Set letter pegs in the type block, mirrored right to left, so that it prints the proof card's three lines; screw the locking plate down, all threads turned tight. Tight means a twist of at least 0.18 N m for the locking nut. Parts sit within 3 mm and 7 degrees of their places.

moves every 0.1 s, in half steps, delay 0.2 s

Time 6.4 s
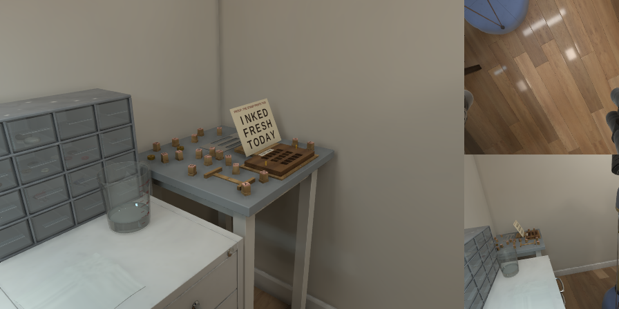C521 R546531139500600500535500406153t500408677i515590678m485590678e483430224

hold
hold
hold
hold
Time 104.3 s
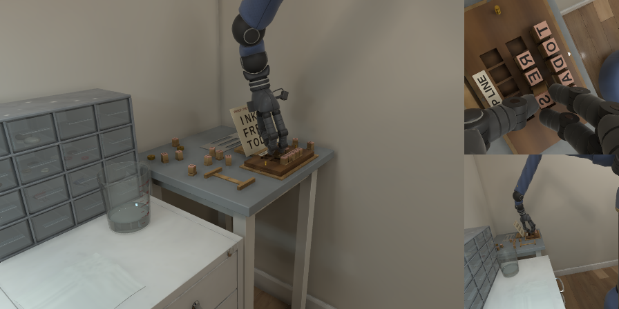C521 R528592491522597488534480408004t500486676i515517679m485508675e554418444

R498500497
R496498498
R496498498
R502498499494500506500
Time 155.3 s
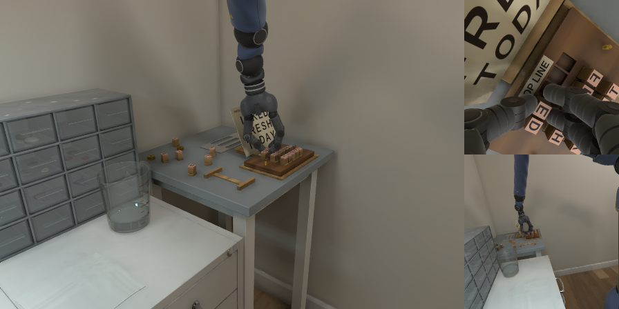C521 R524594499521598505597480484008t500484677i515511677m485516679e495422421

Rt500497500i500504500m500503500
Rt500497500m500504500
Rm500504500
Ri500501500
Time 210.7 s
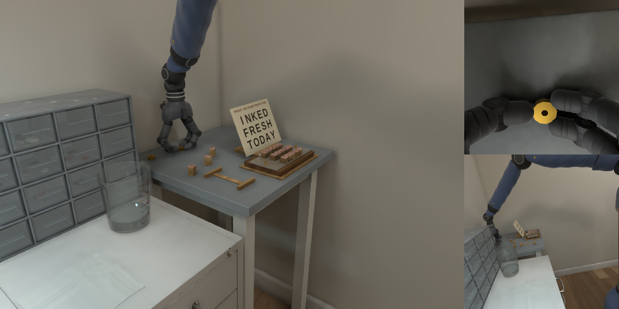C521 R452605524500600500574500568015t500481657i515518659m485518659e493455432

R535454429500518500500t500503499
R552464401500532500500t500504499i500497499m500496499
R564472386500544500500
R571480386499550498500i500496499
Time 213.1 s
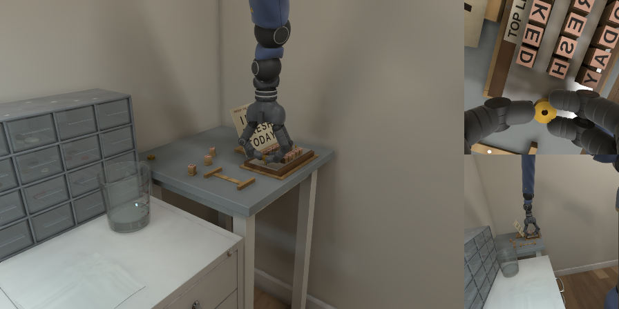C521 R520597479500600501592500460012t500482658i515516660m485517660e507413423

R503506498
R502506499
R502504499
hold
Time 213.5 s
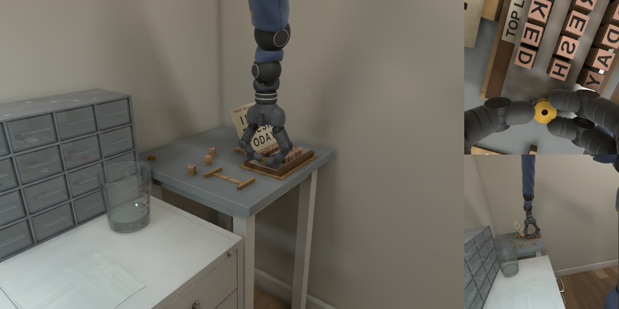C521 R520598479500600501592500460012t500482658i515516660m485517660e507414424

hold
R502498499500516500500
R502496499500534500500
R503496498500548500500
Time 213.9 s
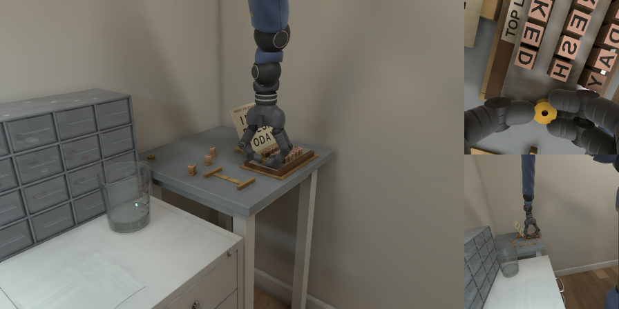C521 R520599479500600501591500459012t500482658i515516660m485516659e507415424

R503498498500556500500
R503498498500558500500
R503498498501560502500
R504498499501560502500e520506516
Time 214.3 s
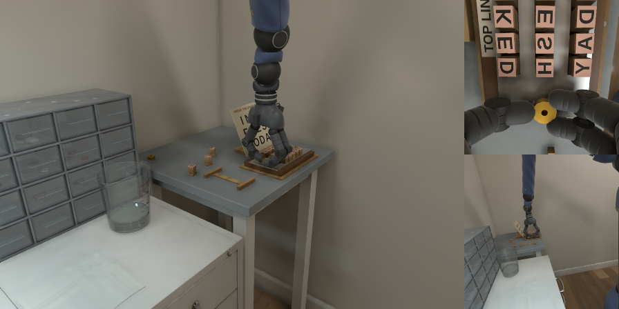C521 R520599479501600500571500429012t500482658i515516660m485516659e511413426

R503496498500556500500
R502498499502536499500
hold
hold
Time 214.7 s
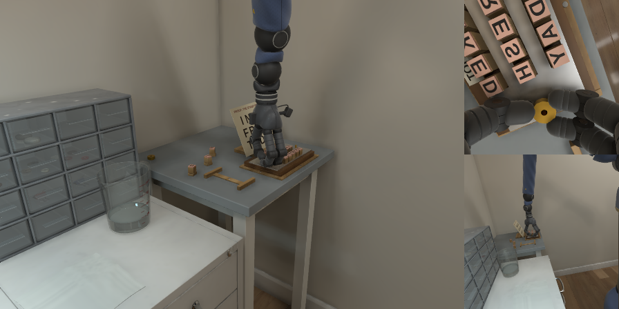C521 R521599479500600500536500407012t500482658i515516660m485516659e516412428

Rt500503499i500498499m500498500
Rt500501500i500499500m500499500
Rt500499500i500501500m500501500
Rt500498500i500502500m500502500
Rt500497500i500504500m500504500
Rt500496500i500504500m500504500
Rt500494500i500507500m500505500
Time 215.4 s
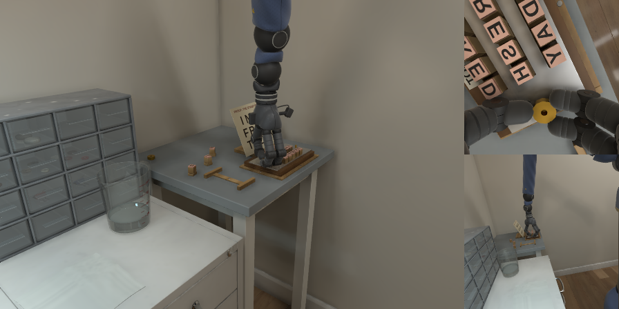C521 R521599479501600500534500406016t500480658i515517660m485518660e516411428

Rt500496500i500505500m500504500
hold
hold
R502496499m500501500
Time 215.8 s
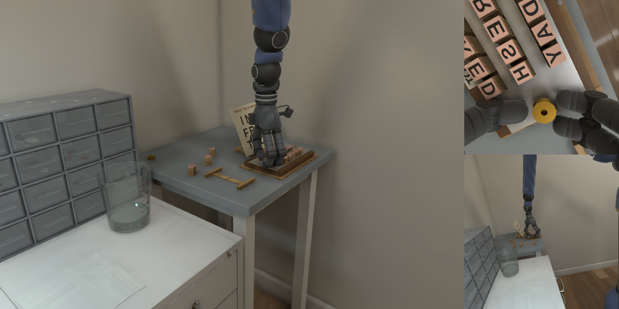C521 R521599479501600500534500406027t500474658i515524660m485524660e516412428

R502490499t500499501
R499480498
R485466495498504501500
R465460490498512501500
R429470487500528500500
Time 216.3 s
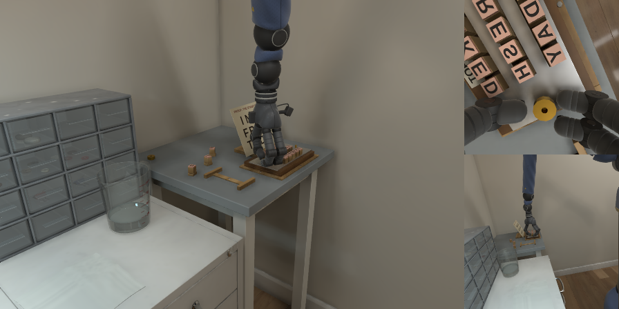C521 R520597479501600501534500406029t500473659i515524660m485524660e516410427

R397486489502544499500
R382498499500558500500
R382504513501568502500
R390506525501572502500e503544529
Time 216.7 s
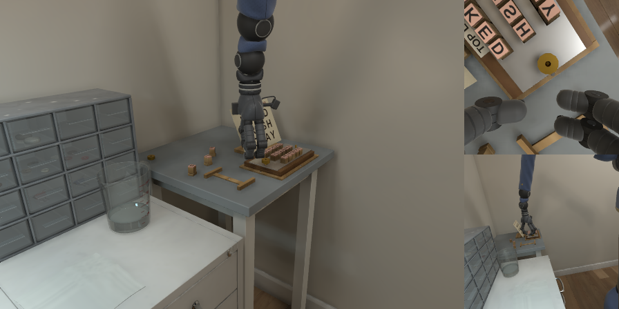C521 R506591477501600500515500401029t500473659i515524660m485524660e517405424

R394504532501574502500
R397502537501574502500
R399502540501576502500
R402504543503576501500
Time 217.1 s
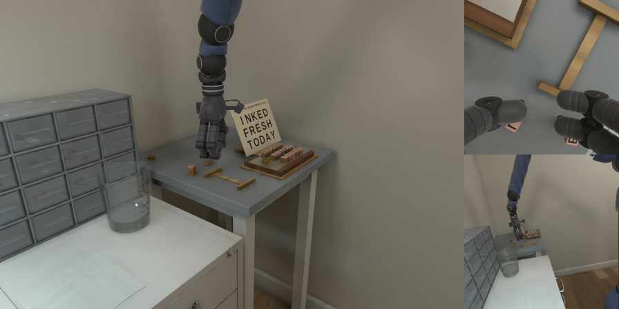C521 R482593482500600500464500407029t500473659i515524660m485525660e519412429

R400504544503574501500
R397504547503570501500
R395506548503566501500e467604526
R398510546503558501500e457608519
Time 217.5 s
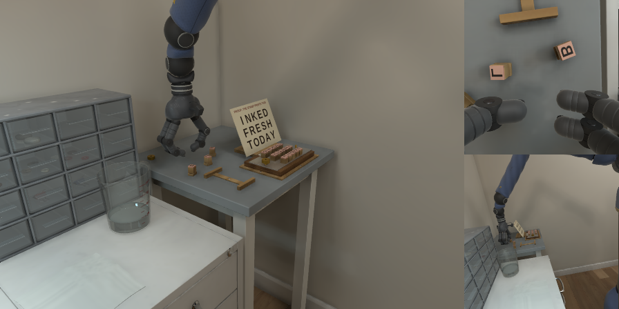C521 R459594491501600499419500441029t500473659i515524660m485525660e519425437

R409512541503546501500e458616516
R433512532504528502500e469608515
R455514523502514503500e476594511
R479506512501506502500e482564505
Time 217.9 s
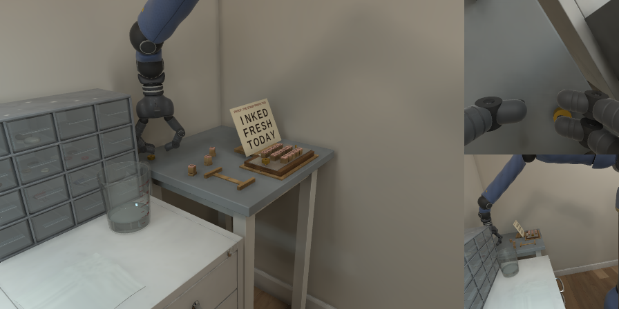C521 R435597502501600499401501483029t500473659i515524660m485525660e511449441

hold
hold
hold
R506504498503498501500
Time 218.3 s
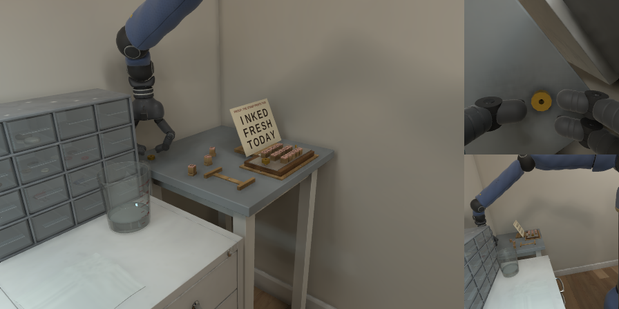C521 R431599505501600499401500488029t500473659i515524660m485525660e510455442

R508512497
R509518496501498502500
R508518497
R508516497
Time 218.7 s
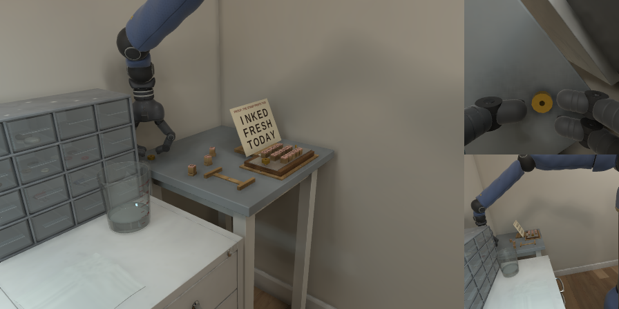C521 R431601505500600500401500487029t500473659i515524660m485525660e510456442

R505512497
hold
hold
R507498496t500505500i500496501m500496501
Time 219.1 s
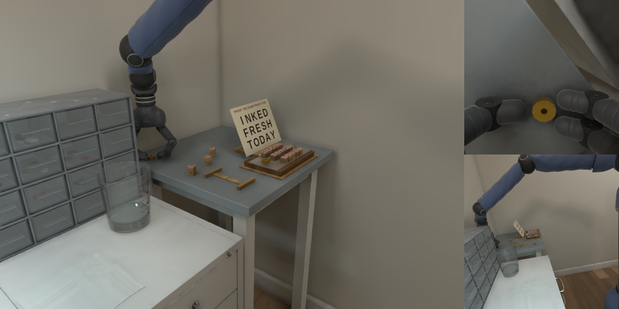C521 R431605505500600500401500486029t500473659i515524660m485525660e510459443

Rt500507500i500490501m500490501
Rt500502499i500499500m500499500
Rt500503498i500498499m500498499
Rt500505497i500498498m500498498
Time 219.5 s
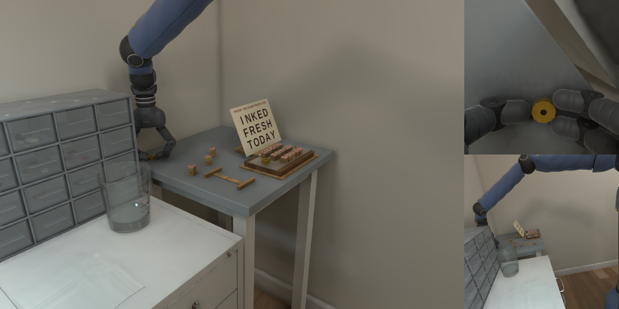C521 R431605505500600501401500486018t500478659i515519660m485519660e510459443

hold
R505496497t500503499
R505490497t500502500i500498500m500497499
R507482496i500497500
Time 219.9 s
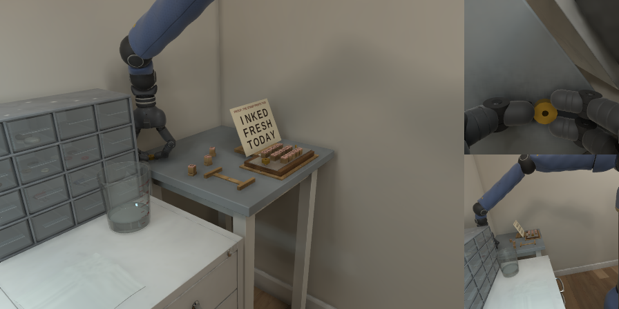C521 R432605505500600501401500486015t500481657i515518659m485518659e510459443

R520470487t500503500e498472494
R540460474501502502500i500497499e508436490
R572458460501506502500m500497500e513408484
R597464448500508500500t500503499i500497499e517402479
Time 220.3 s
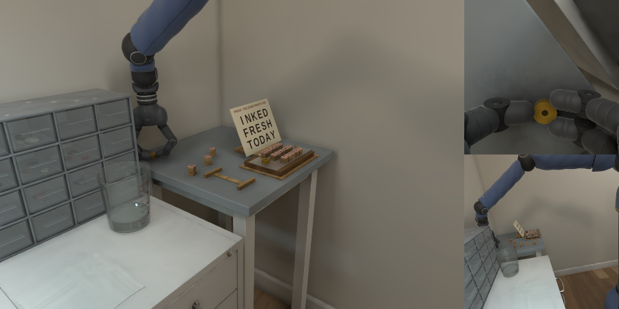C521 R434602503500600501401500486014t500482658i515517659m485518659e511454442

R613472442500512500500m500496499e531416485
R618482439497514499500t500504499e546434494
R622486441497516499500i500497499e552446499
R624486445497518499500e551450497
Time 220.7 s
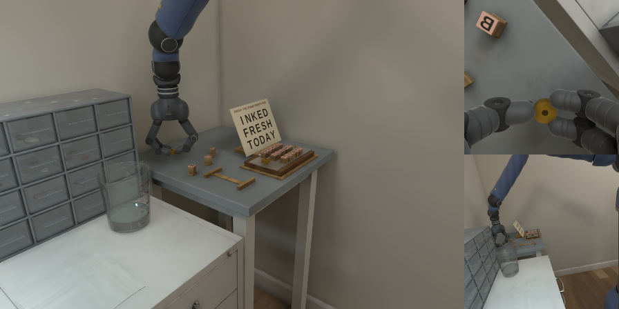C521 R454596492499600502400500494013t500482658i515517659m485517660e517430438

R629488456497520499500e551456497
R630488469497520499500e549464499
R632486489499520498500e549472501
R631486507499518498500e544480502
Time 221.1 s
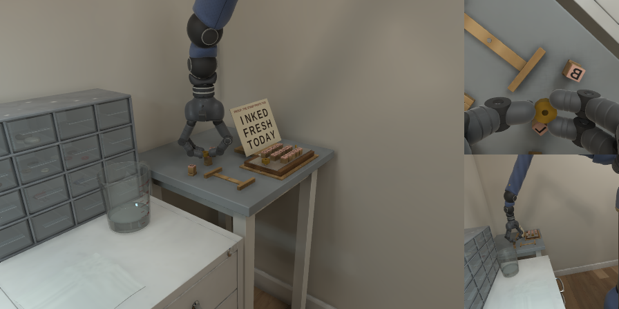C521 R481594482499600501400499507013t500482658i515517659m485517660e529416436

R629486528497518499500e542488506
R626488542497520499500e540498510
R619486560500520500500e538506513
R613488569500518500500
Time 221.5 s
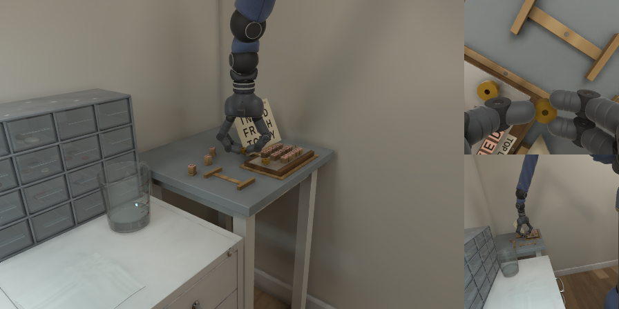C521 R509592485500600501402499521013t500482658i515517659m485517660e540408435

R611490573499516498500
R606496574499514498500
R598502569502512499500
R588510561502510499500e520544527
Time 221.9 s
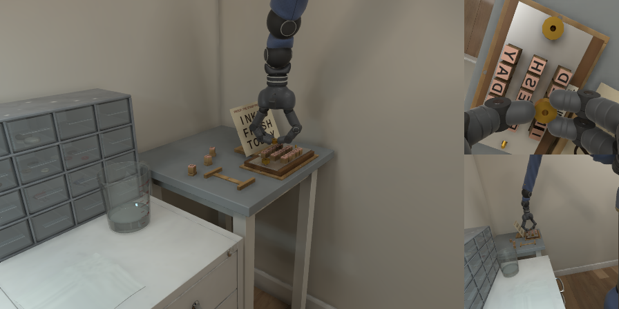C521 R533590500500600500406500534013t500482658i515517659m485517660e550408437

R562518543502506499500e508546526
R538524528502504499500e502546525
R518518512e498536518
Re495522511
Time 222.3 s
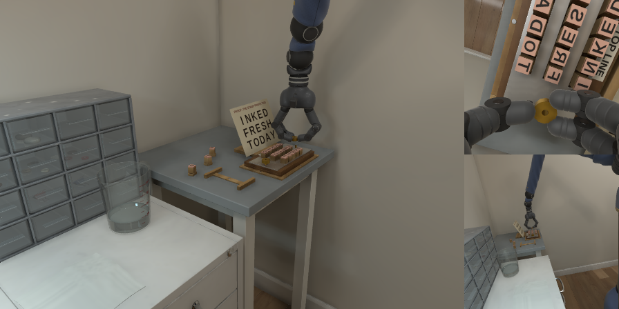C521 R550595513500600500408500540013t500482658i515517659m485517660e556416443

hold
hold
hold
hold
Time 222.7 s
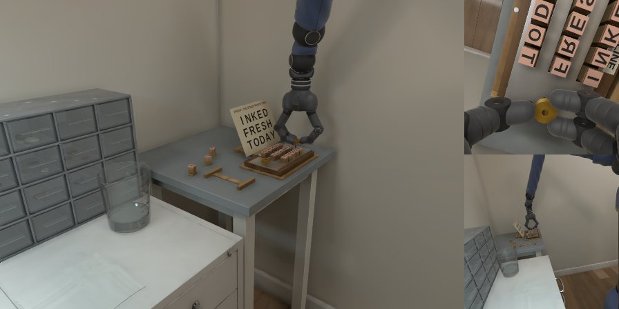C521 R550596513500600500409500540013t500482658i515517659m485517660e556417443

R499498498
R497498499
hold
hold
hold
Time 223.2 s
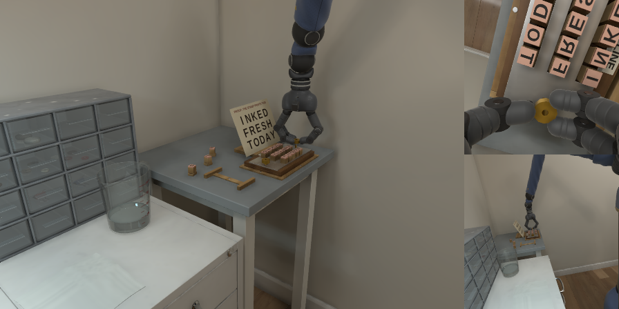C521 R550596513500600500408500540013t500482658i515517659m485517660e556417443

R501498497
R501500497
R499502496t500504497
R499504498
R499504498
R501504497
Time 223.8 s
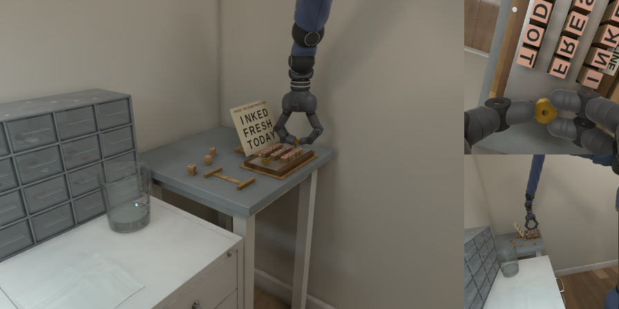C521 R550597513500600500408500540013t500482658i515517659m485517660e555417444

R501506497
R501508497
hold
hold
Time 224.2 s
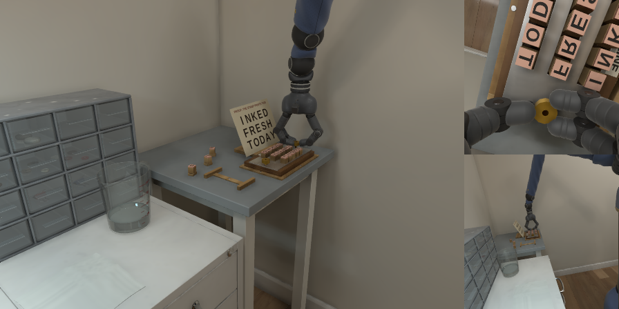C521 R550598513500600500409500540013t500482657i515517659m485517660e555419444

hold
R499498498
hold
Rt500502499i500498499m500498499
Rt500501500i500500501m500500501
Rt500499500i500502500m500502500
Rt500497500i500503500m500503500
Rt500496500i500504500m500504500
Rt500496500i500504500m500504500
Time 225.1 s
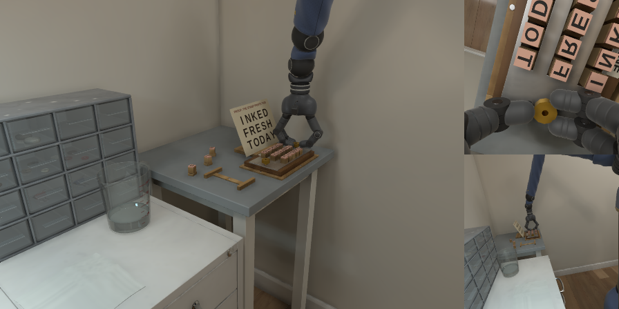C521 R550599513500600500408500540015t500481658i515518660m485519660e555419445

Rt500497500
Rt500498500i500502500
R501496497
Rt500499501
R501492497t500499501
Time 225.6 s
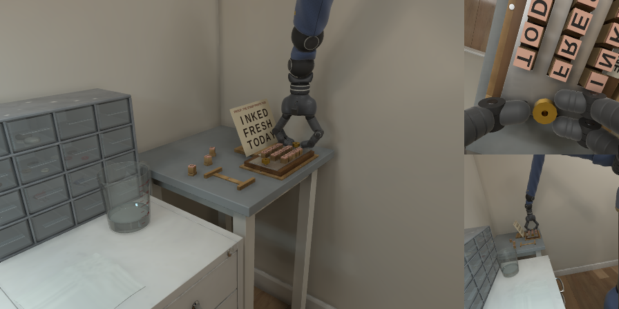C521 R550599513500600500409500540025t500476658i515523660m485523660e555420445

R501486497
R499464498
R499436498
R501434497e501468483
R502462496e497492495
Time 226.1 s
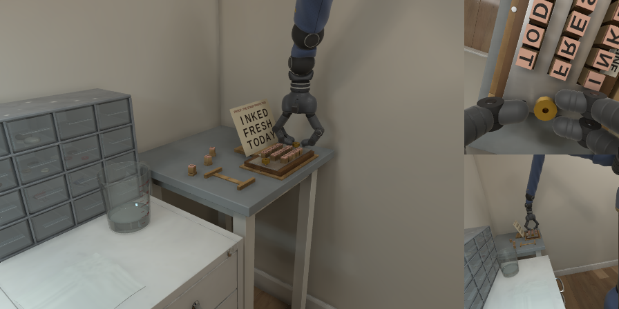C521 R550594513500600501408500540026t500475659i515523660m485523660e556414442

Re494512506
hold
hold
hold
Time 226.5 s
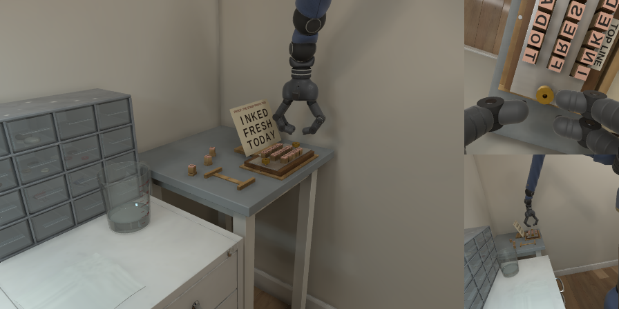C521 R550588513500600501409500540026t500475659i515523660m485523660e556411440

hold
R501494494
hold
hold
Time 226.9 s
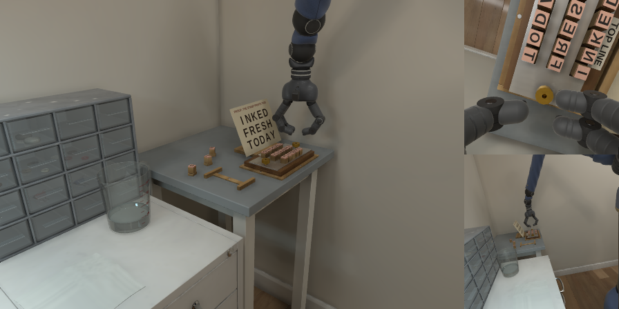C521 R550588513500600500408500540026t500475659i515523660m485523660e556411440

hold
Rt500497503i500503503m500503503
Rt500487511i500517513m500517513
Rt500460520i500541520m500541520
Rt500445515i500551515m500551515
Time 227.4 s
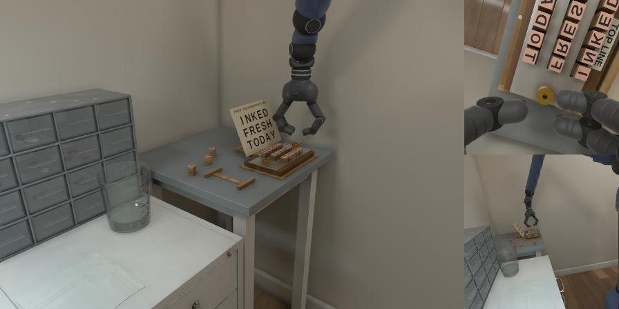C521 R550588513500600500408500540029t500473661i515525662m485525662e556411440

Rt500455506i500544505m500543505
Rt500475499i500524499
Rt500487497i500515497m500514497
Rm500508498
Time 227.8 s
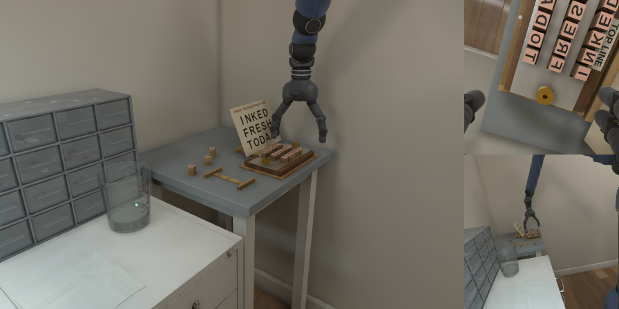C521 R550588513500600500408500540146t500415679i515583680m485583680e556411440

hold
R501488497500492500500t500508500i500491500m500492500
R501474497500476500500t500512500i500487500m500488500
R499472498500456500500t500512500i500488500m500489500
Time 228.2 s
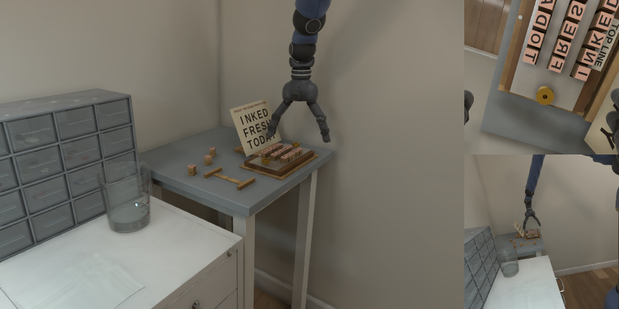C521 R550588513500600500408500540153t500409677i515590678m485590678e556411440

R499482498498432501500t500509499i500489499m500490499
R499492498497418499500t500506500i500489500m500489500e445520500
R499494498499414498500t500505500i500488500m500489500e438522500
R499496498500414500500t500506500i500488500m500489500
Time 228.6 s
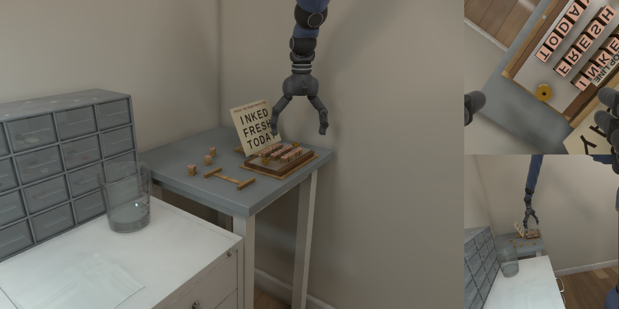C521 R550584513500600500400500501126t500424677i515572678m485573678e552408438

R502494499500412500500t500507500i500488500m500489500
R501494497498412501500t500508500i500488500m500489500
R501494497498414501500t500508500i500488500m500488500e448532501
R501494497500414500500t500509500i500488500m500488500
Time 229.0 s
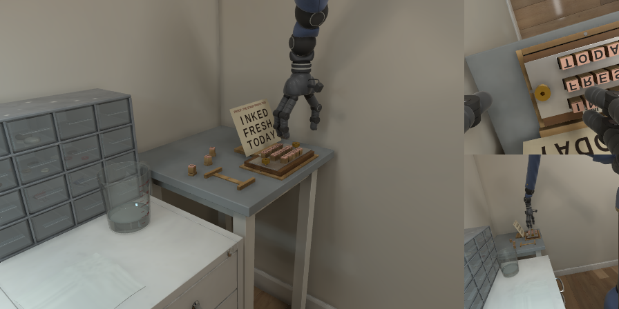C521 R550583513500600500420500440104t500432677i515558678m485560678e540410436

R499496498499412498500t500509500i500488500m500488500
R499496498499414498500t500509500i500488500m500488500
R501498497498414501500t500509500i500488500m500488500
R501500497498412501500t500510500i500488500m500488500
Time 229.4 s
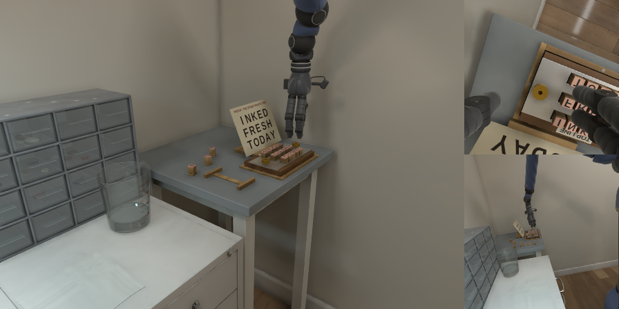C521 R550583513501600500472500404079t500443677i515543678m485545678e529414435

R501500497500412500500t500511500i500488500m500488500
R499500498500412500500t500512500i500488500m500487500
R500498500500414500500t500512500i500495500m500489500
R502498499497414499500t500513500i500495500m500494500
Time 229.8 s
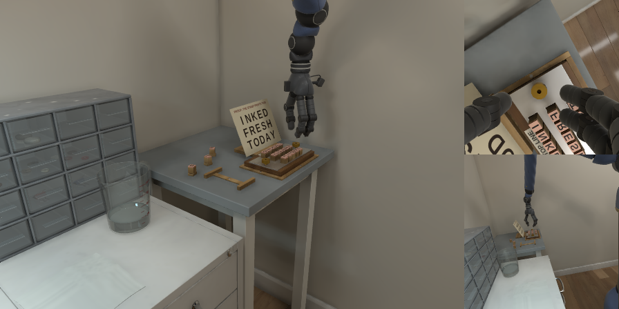C521 R549583513501600500536500407052t500455677i515528678m485531678e520419434

R501498497497412499500t500513500m500497500e466544506
R501500497498414501500t500505500i500499500m500498500
R502500499500414500500t500506498i500493498m500494498
R502500499500414500500t500505500i500499500m500499500
